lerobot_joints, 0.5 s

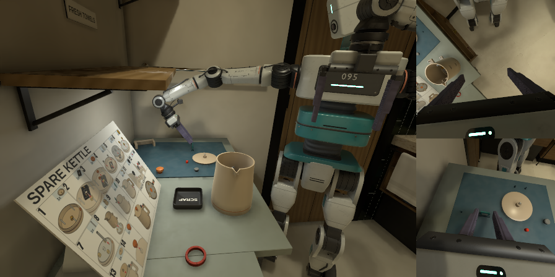R joints 56 87 -99 39 127 -100 3, 139 -649 867, -31 52 -79, 86 51 0, 42. L joints 110 3 -84 75 -72 101 -106, 439 -37 1137, 0 0 -100, 0 100 0, 128. Torso joints 400. Base. Camera 1043 -163 1261, -86 -36 -35, -40 91 5
{"right_j1.pos": 55.7, "right_j2.pos": 86.5, "right_j3.pos": -98.9, "right_j4.pos": 39.2, "right_j5.pos": 126.9, "right_j6.pos": -100.2, "right_j7.pos": 3.0, "right_grip.pos": 33, "left_j1.pos": 109.9, "left_j2.pos": 3.4, "left_j3.pos": -84.4, "left_j4.pos": 75.1, "left_j5.pos": -72.3, "left_j6.pos": 101.2, "left_j7.pos": -105.6, "left_grip.pos": 100, "t1.pos": 400.0, "forward.pos": 0.0, "left.pos": 0.0, "turn_left.pos": 0.0}

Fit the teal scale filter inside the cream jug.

{"right_j1.pos": 53.7, "right_j2.pos": 84.9, "right_j3.pos": -99.7, "right_j4.pos": 37.3, "right_j5.pos": 128.8, "right_j6.pos": -98.8, "right_j7.pos": 1.7, "right_grip.pos": 33, "left_j1.pos": 109.8, "left_j2.pos": 3.4, "left_j3.pos": -84.4, "left_j4.pos": 75.0, "left_j5.pos": -72.3, "left_j6.pos": 101.3, "left_j7.pos": -105.6, "left_grip.pos": 100, "t1.pos": 399.9, "forward.pos": 0.0, "left.pos": 0.0, "turn_left.pos": 0.0}
